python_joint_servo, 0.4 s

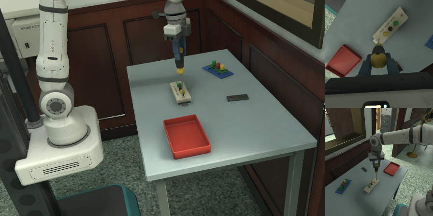R joints 2 9 101 0 70 44, 524 -14 965, 1 0 -100, 71 70 0, 31. Torso joints 320. Base. Camera 240 -1089 1414, 15 84 -51, 96 -24 -12
arm.servo_j([0.028, 0.163, 1.756, -0.003, 1.217, 0.768])
arm.gripper.move(0.031)
torso.move(0.320)
base.move(0.000, 0.000, 0.000)

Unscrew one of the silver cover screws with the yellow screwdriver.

arm.servo_j([0.018, 0.165, 1.758, -0.006, 1.209, -0.164])
arm.gripper.move(0.022)
